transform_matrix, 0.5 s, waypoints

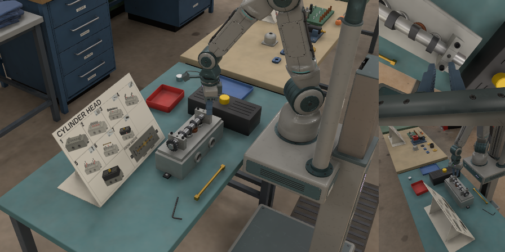R 386 106 159, 0 0 -100, 60 -80 0, 22. Camera -289 1296 1144, 43 -66 -61, -84 -54 0
matrix: 0.800 0.600 -0.003 0.386 0.600 -0.800 0.001 0.106 -0.002 -0.003 -1.000 0.159; gripper: 0.022

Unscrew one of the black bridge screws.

matrix: 0.494 0.870 -0.004 0.387 0.870 -0.494 -0.003 0.105 -0.005 -0.002 -1.000 0.159; gripper: 0.000
